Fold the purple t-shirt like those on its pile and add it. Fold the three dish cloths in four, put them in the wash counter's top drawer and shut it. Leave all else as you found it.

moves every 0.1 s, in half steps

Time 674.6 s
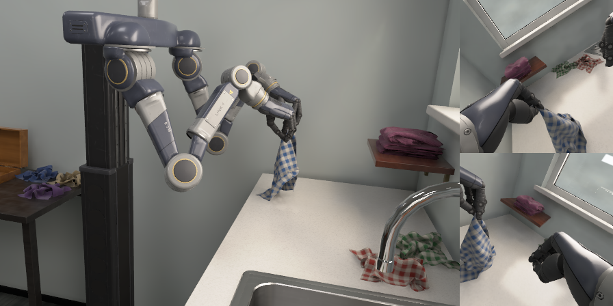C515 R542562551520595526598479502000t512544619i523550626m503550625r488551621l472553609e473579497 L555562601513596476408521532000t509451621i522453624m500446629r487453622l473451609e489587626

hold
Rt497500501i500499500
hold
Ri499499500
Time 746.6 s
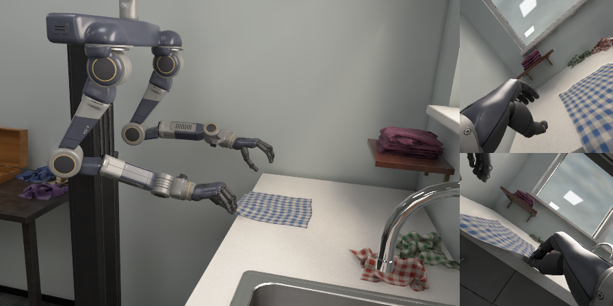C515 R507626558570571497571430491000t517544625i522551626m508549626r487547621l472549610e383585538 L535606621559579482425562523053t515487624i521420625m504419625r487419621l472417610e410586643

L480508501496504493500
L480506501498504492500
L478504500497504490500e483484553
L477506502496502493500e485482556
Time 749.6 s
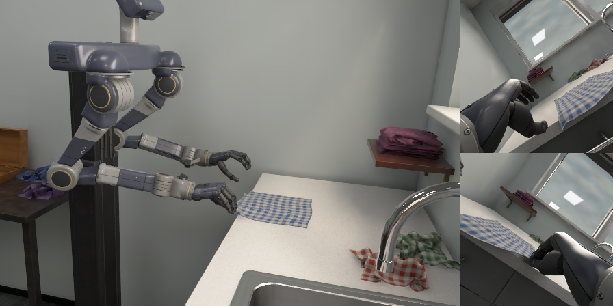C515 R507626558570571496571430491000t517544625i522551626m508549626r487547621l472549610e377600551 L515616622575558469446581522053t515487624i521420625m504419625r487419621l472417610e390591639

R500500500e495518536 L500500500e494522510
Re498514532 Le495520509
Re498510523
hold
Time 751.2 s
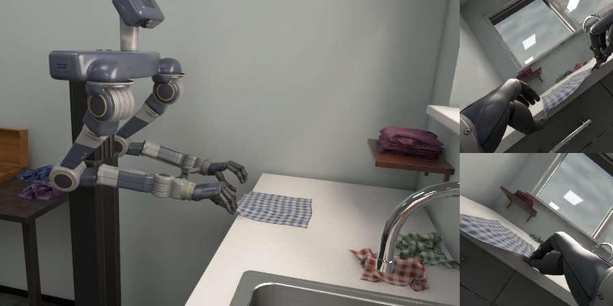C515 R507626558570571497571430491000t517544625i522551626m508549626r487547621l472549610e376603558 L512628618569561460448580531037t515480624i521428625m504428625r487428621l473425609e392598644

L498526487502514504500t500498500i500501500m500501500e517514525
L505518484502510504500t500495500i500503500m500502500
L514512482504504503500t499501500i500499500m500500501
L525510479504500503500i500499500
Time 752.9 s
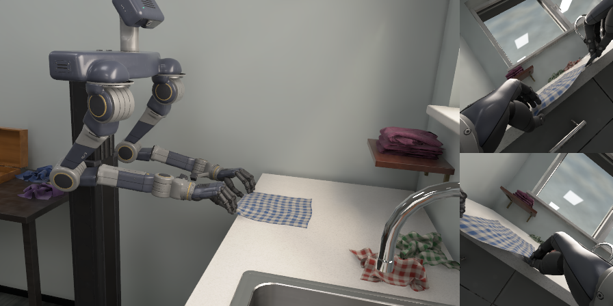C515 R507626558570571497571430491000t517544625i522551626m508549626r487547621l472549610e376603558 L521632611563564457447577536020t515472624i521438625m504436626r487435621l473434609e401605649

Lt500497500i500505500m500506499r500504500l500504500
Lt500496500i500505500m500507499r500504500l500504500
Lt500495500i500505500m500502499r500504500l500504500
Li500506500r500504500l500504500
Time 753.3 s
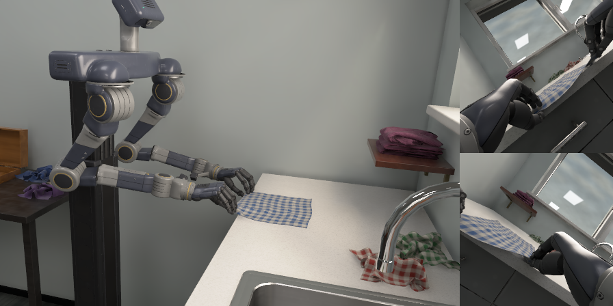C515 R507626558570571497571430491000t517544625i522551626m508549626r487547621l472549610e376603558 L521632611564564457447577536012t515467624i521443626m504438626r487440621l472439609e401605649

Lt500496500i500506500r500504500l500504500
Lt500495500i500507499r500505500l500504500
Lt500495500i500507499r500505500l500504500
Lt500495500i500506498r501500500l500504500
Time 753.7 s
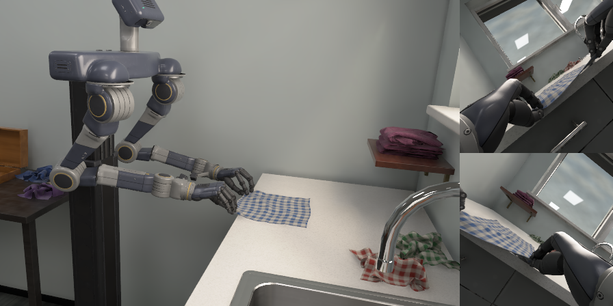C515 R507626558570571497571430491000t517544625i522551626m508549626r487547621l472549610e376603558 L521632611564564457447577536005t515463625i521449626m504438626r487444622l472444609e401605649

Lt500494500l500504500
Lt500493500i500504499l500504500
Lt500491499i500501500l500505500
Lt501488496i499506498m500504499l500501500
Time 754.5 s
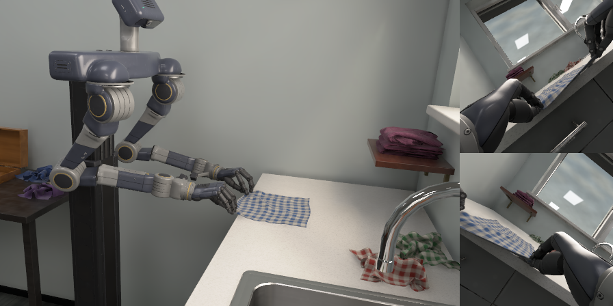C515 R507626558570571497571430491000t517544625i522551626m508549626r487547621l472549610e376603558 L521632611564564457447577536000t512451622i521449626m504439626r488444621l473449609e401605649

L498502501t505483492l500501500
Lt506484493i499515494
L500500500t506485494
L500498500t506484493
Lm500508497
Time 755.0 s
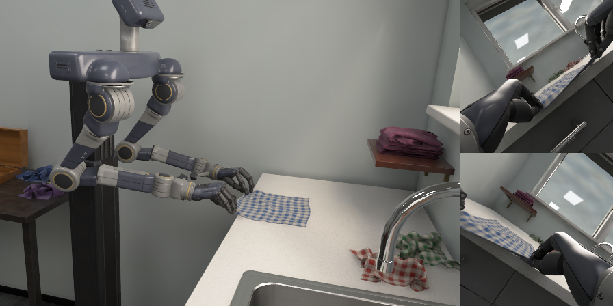C515 R507626558570571497571430491000t517544625i522551626m508549626r487547621l472549610e376603558 L521631611563564457447577536000t511450622i521449626m504439626r488445621l473450609e401605649

L498496501t506483492i498515494
L497496499t507482491r500501500
L497496499t507481490i498515493m500508496
Lt507479490i497516493m500509496
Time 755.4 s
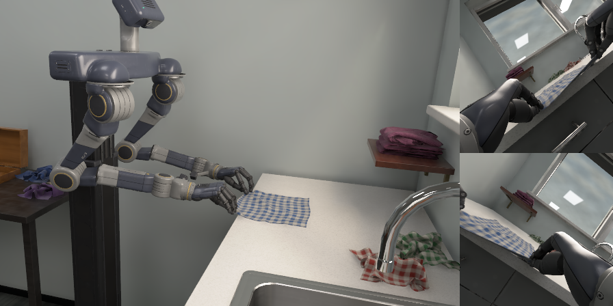C515 R507626558570571497571430491000t517544625i522551626m508549626r487547621l472549610e376603558 L520631611563564457447577536000t510451622i521450625m504440626r488445621l473450609e401605649

L500498500t508478489r500501500
L500498500t509477488i500517492
Lt508476487m501509496r500501500
Lt508475487r500502499
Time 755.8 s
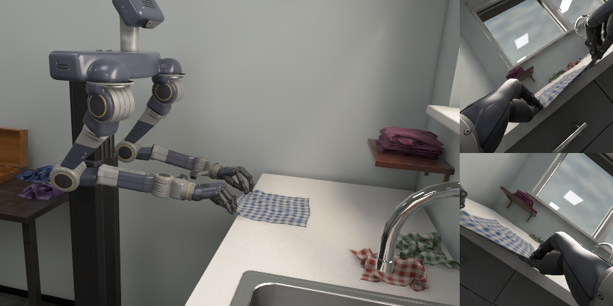C515 R507626558570571497571430491000t517544625i522551626m508549626r487547621l472549610e376603558 L520630611563564457447577536000t510449621i521451625m503441625r488446621l473450609e401605649

Li498518491m501509496
Lt509475486m501510496
Lt509475486i498519491
Lt508474485
Lt508474484i497520490m501510495
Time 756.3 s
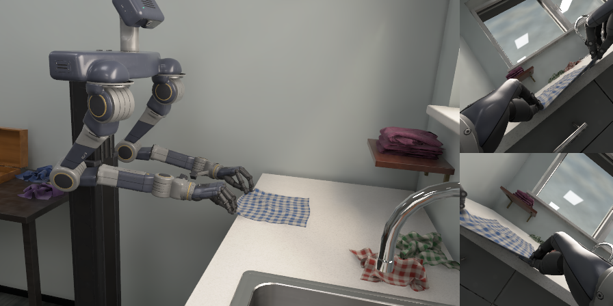C515 R507626558570571497571430491000t517544625i522551626m508549626r487547621l472549610e376603558 L520630611563564457447577536000t511448621i522451625m503441625r488448620l473450609e401605649

Re499506485 Lt508472484m501511495
Re499508471 Lt509471483i497521489r500501500
Re501508466 Lt509471482i497522489
Re500506478 L498498501t509471481
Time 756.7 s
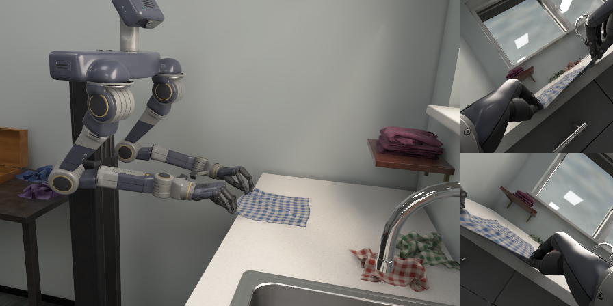C515 R507626558570571497571430491000t517544625i522551626m508549626r487547621l472549610e376604553 L520630611563564457447577536000t511447621i521451625m503441626r488449620l473450609e401605649

R500496500e501502502 L500496500r500501500
R502492499501500502500e502496517 L502490499501500502500t509470481m501512494l500501500
R502488499500500504500e504496522 L504484500503500505500
R505480496e506504499 L504478500502500508500r500501500
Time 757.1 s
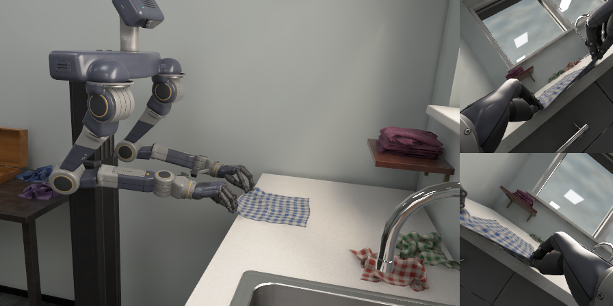C515 R508625558569572497572431491000t517544625i522551626m508549626r487547621l472549610e376604555 L521629611562566458445575537000t511447621i521451625m503441625r488450620l473451609e401605651

R506476495502500504500e512518461 L508472498502500508500
R509472496504500507500e523526438 L511468495503500510500
R513470496503500510500e534526441 L514462493503500512500r500501500e525506537
R517470494503500510500 L517458494504500513500
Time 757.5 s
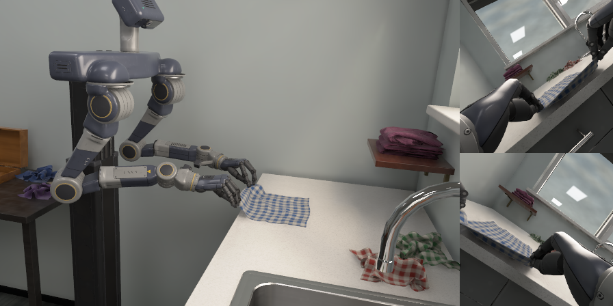C515 R510619557566575498575434490000t517544625i522551626m508549626r487547621l472549610e381609545 L523622610557571459440570539000t511447621i521452625m503441626r488450620l473451609e405606658

R519470493503500510500 L519460493503500514500
R521470492502500513500 L522464494504500518500r500501500
R523470493503500516500t504539477 L525466492505500520500
R527470491506500522500 L529466490507500523500
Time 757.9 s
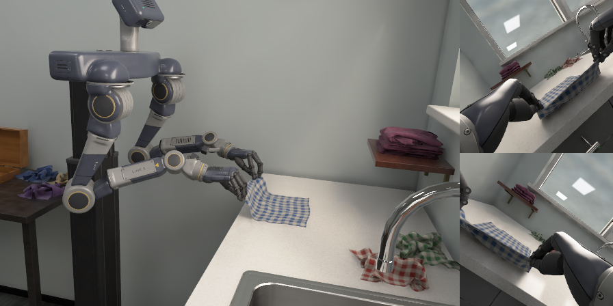C515 R515613556558581499581442489000t517544625i522552626m508550626r487547621l472549610e393614540 L528614609547579461432561541000t511447621i521452625m503441626r488452620l473451609e415612653

R530470490507500523500 L531468491506498526500r500501500
R532472489505500524500 L534470492506498526500
R534474488506500526500 L535470490508500525500
R535478485506500526500 L536474487509500527500r500501500
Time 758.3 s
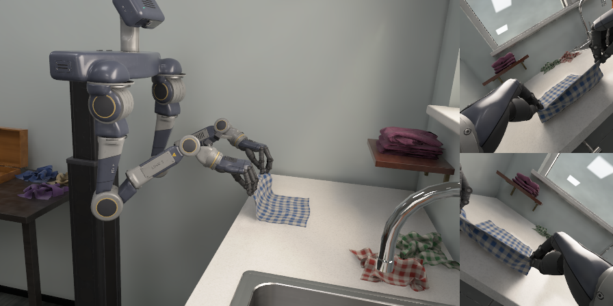C515 R522607554542591504590459486000t517544625i522552626m508550626r487547621l472549610e415618538 L535608607531588465421544543000t511447621i521452625m503441626r488452620l473451609e436618642

R537482484506500526500 L536480487507500528500
R538488486508500525500 L538486486506500526500
R538494486508500525500 L539494488508500525500r500501500
R539498485506500526500 L540498487508500525500
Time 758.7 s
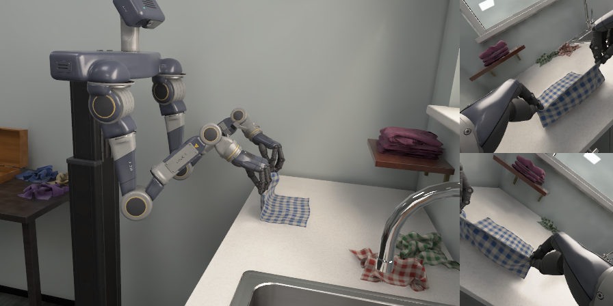C515 R530605551524597509596478485000t517545625i522552626m508550626r487547621l472549610e437615535 L543605604512595470414525544000t511446621i521452625m503441626r488453620l473451609e459615631

R542502486505500524500 L542502486506500526500t509471482r500501500
R544506485505500524500 L545504487506500526500r500501499
R546508484506500526500 L545506487508500525500
R544508485506500526500 L545508487508500525500r500501500
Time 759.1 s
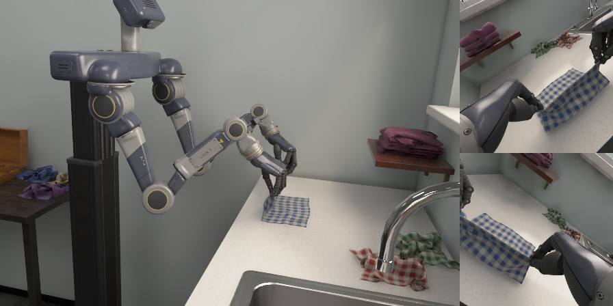C515 R539607548504599513599498485000t517545625i522552626m508550626r487547621l472549610e454608533 L553607601493597475411505545000t511446621i521453624m503440626r488455619l473451609e476608625

R542510486508502525500 L543512488507500523500
R540512487507502523500 L539512488507500523500
R539514488505500524500 L538514490507500523500r500501500
R537518489504500522500 L536516491506500522500
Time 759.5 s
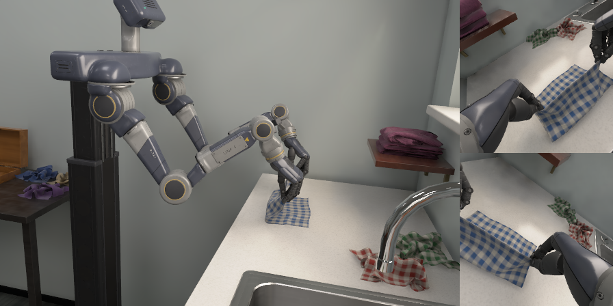C515 R548609546485597518597518485000t517545625i522552626m508550626r487547621l472549610e466599531 L561610599474595480412486545000t510446621i521454624m503439626r488455620l473451609e488599622

R535524490506500522500 L535522490506500522500
R533528490506500522500 L533526490506500522500r500501500
R530530490505500520500 L531528491505500520500
R527530491504500518500 L526530494504500518500
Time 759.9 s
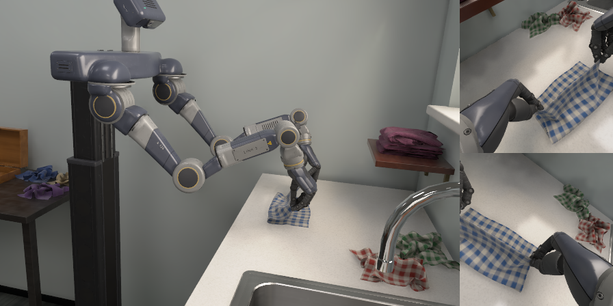C515 R555615544469592523593534486000t517545625i523552626m508550626r487547621l472549610e475589531 L568615596458589484416469544000t510446621i521454624m503439626r488456620l473451609e497590622

R521528492503500516500 L522528494503498516500r500499500
R517526494502500513500 L517524494503498512500
R512522497503500510500 L512518497502500508500
R507516496501500506500 L506514499501500506500r500501500
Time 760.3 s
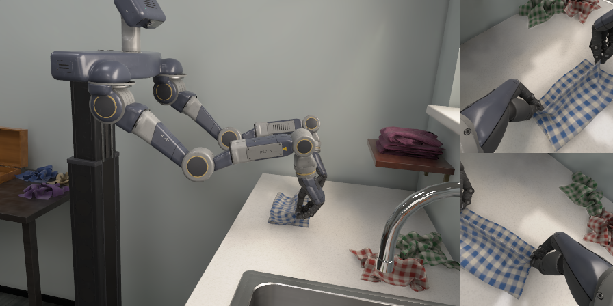C515 R559620543459588525588545488000t517545625i523552626m508550626r487547621l472549610e481581531 L573620595449585486420459543000t510446621i521454624m503439626r488456620l473451609e503583623

R503510496500500504500 L504508498502500504500
R501504497 L502504499
L498500501500500500500r500499500
hold
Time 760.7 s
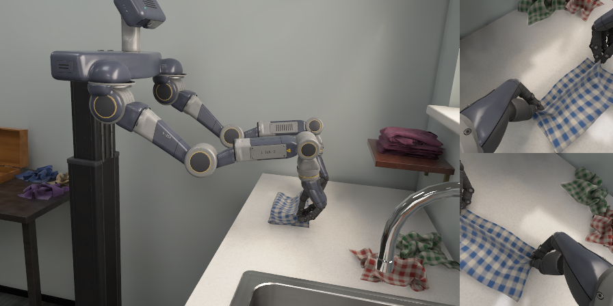C515 R560622542457587525587547488000t517545625i523552626m508550626r487547621l472549610e482579531 L573622595447584487421457543000t510446621i521454624m503439626r488456620l473451609e505581623

hold
Lr500501500
R497502499 L496500502
R497506499501502502500 L495504503501500502500
R500508500500502504500 L493508504r500499500
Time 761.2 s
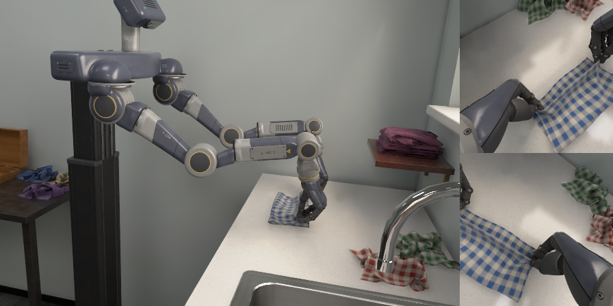C515 R560623542457586526587547487000t517545625i523552626m508550626r487547621l472549610e482579531 L573622595447583487421456543000t510446621i521454624m503439626r488457620l473451609e504581623

R502510499500500504500 L491510504501500502500
R502512499502500504500 L490512503502500504500
R500512500503500505500 L492510502r500501500
R499506498 L495504503
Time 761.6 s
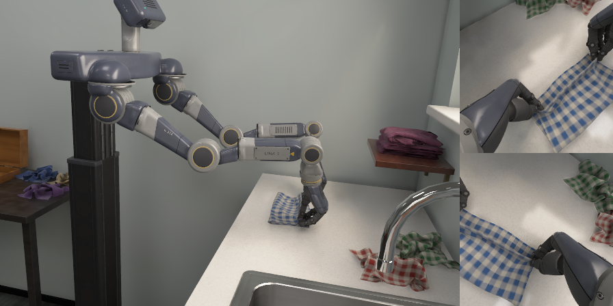C515 R561625542453584527585551487000t517545625i523552626m508550626r487547621l472549610e484574532 L572625596445582487422454542000t510446621i521454624m503439626r488456620l473451609e504582623

L495500503
Lr500499500
hold
hold
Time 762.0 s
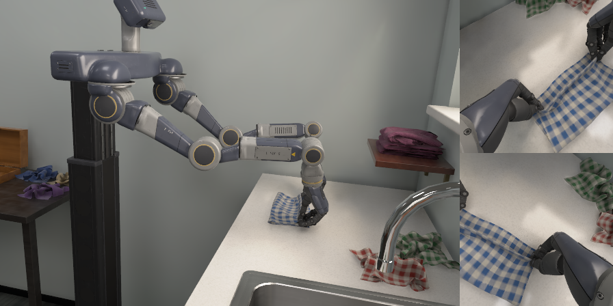C515 R561626542453584527585551488000t517545625i523552626m508550626r487547621l472549610e485574532 L571625596445582487422454542000t510446621i521454624m503439626r488456620l473451609e504582623

R497498499t503535480i496477489m497490493r500502500l500502500 Lt509476486i498516492m501512495r500498501l499498500
R497498499499500498500t501516492i498491496m497499497r500509501l499507500 L498498501t507495496i499501499m501506497r499490502l499492501
R497496499498500496500t499492499i499508500m498512500r500512501l499518501 L500496500497500499500t505518503i501487502m501498499r499483502l499487501
R497496499498500496500t499483500i500512499m500512500r500512500l501516500 Lt505522504i501485501m501496500r499481502l499485500
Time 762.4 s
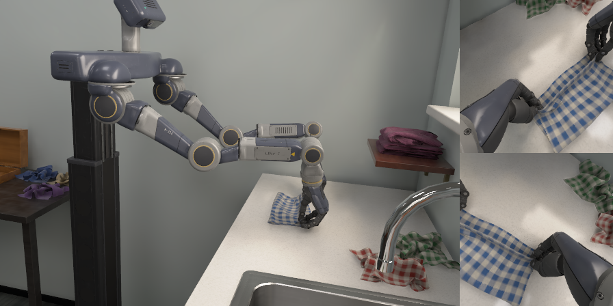C515 R562625542454585526586550487000t516542623i522557626m504555625r487557622l471561610e484574532 L572625596445582486422455543000t510449619i521453623m504438625r487443622l471441610e504582624

R499494498497500495500t499481500i499514499m500516501r501508499l501510499 L498496501499500498500t505528505i501479502m500495500r500489500l501490499
Rt499487501i499509499m500509501r500507500l501504499 L499496498t507529505i500476502r501495500l501494499
R497498499500500496500t500496501i499502500m500504501r500505500 L499498498499502498500t503512501i499490500m500499500r501497500
Rt500501500 Lt500500499i499500500r500497500
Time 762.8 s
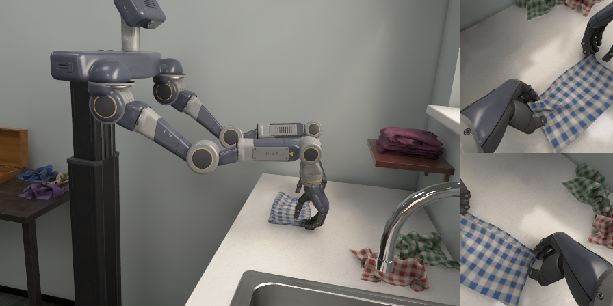C515 R562625542457587525587547487025t515527625i521566625m504566626r487565622l472568609e483576532 L572625596446583487421456543030t516477625i521430625m504434626r488435622l472432609e504582624

L497498499499500498500t499495500r500498500
Rt500501500
L496498500
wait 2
Lr500501500
R496496502
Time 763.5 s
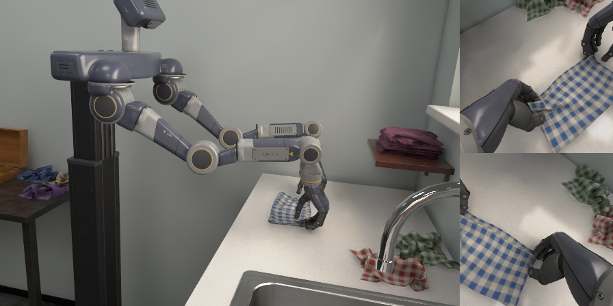C515 R562625542457587525587547487023t515528625i521565625m504566626r487566621l472568609e483577532 L572625596446583486421456543023t516472625i520434625m504434626r488434621l472432609e504582624

L496498500
hold
hold
R496498500499500498500 L496500500499500498500
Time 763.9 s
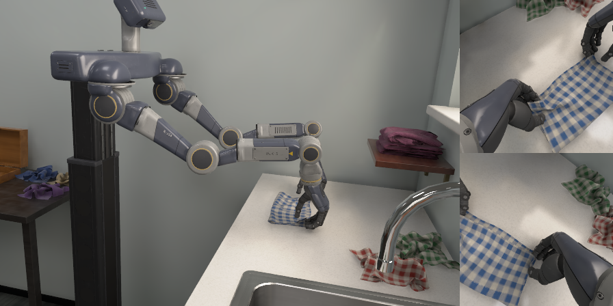C515 R562625542457587525587547487023t515528625i521565625m504566626r487566621l472568609e483577532 L572625596447583486421457543023t515472625i520434625m504434626r488435621l472432609e504583623

R496500500497500495500 L497500499499500494500
R497502499497500490500 L500500500497500490500
R499502498497500486500 L500500500497500484500
R501502497495500480500 L504500498496500478500r500499500
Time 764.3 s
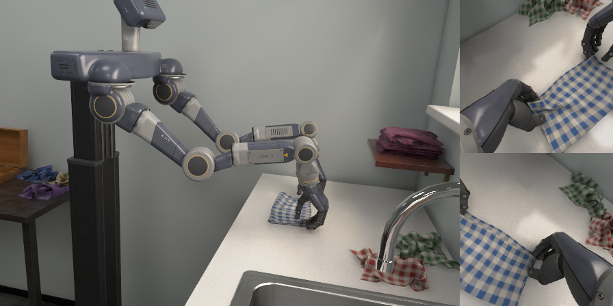C515 R563626542465591523591539486023t515528625i521565625m504566626r487566621l472568609e480582531 L573625596455588485417465544023t515472625i520434625m504434626r488435621l472432609e501587623

R503502496493498477500 L505500497494500474500
R507500496494498474500 L510500497493500472500
R511500495493500472500 L512500497493500472500
R514500493493500472500 L516498497493500472500
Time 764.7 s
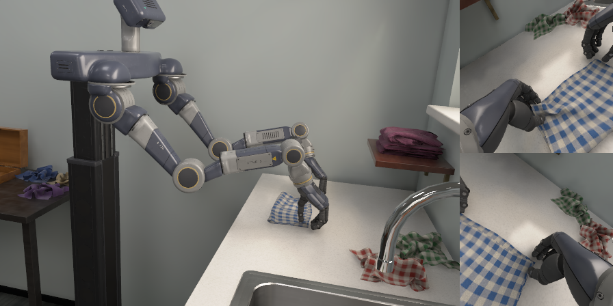C515 R566626541484597518597519485023t515528625i521565625m504566626r487566621l472568609e474591531 L577626595474594480412485545023t515472625i520434625m504434626r488434621l472432609e494594623

R517498494494500474500 L521498497493498472500
R523498493494500474500 L524498495492500470500
R527500491494500474500 L524500495493500472500
R518498491494500478500 L517498498493500477500
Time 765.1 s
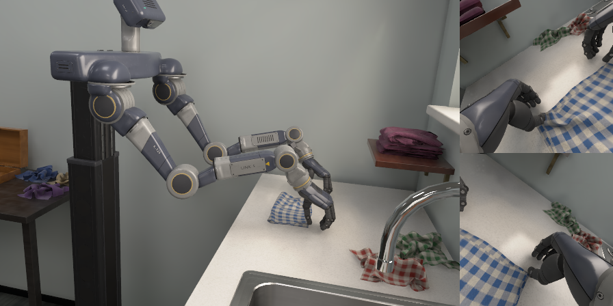C515 R572626539503599513599500485023t515528625i521565625m504566626r487566621l472568609e470595531 L583626594494597475411506545023t515472625i520434625m504434626r488434621l472432609e490598623

R505496493497500484500 L508496503494500483500
R496490493498500487500 L501492506497500488500
R493486490498500492500 L498486510
R489480487497500495500 L497480512500500496500e502496495
